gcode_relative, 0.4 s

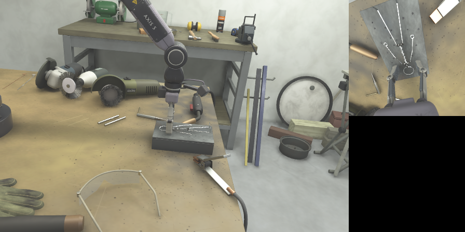R 551 27 57, 0 0 -100, -3 -100 0, 40. Camera 552 -691 424, 1 90 -43, 100 3 8

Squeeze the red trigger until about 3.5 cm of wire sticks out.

G91 G1 X0.1 Y1.4 Z17.9 A0.0 B0.0 C-0.5 S74.3
